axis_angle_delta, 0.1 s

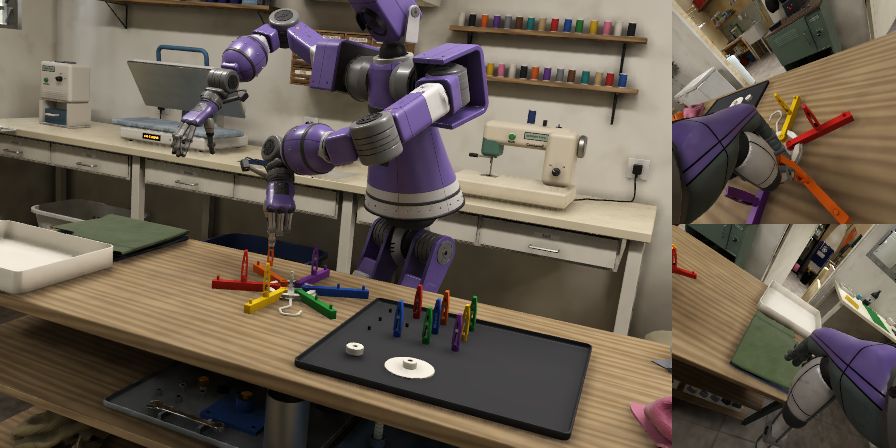R 371 -389 222, 0 0 -100, 95 30 0, 96, tips 15 -12 123, 21 106 124, 4 106 125, -13 107 122. L 430 85 88, 5 4 -100, -47 -88 -6, 0, tips 14 -38 124, 17 -58 125, 7 -44 65, -10 -37 60. Base. Camera 1321 1367 489, -63 -75 -22, -78 62 9

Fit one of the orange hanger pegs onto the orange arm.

right position: 0.0 0.0 0.0; rotation: -0.94 -0.34 -0.04 0.1
left position: 0.0 0.0 -0.5; rotation: -0.45 -0.79 -0.41 0.1; thumb: 0.6 -3.0 -1.4; index: 0.5 3.0 -1.6; middle: 0.0 0.0 0.0; ring: 0.0 -0.1 -0.1
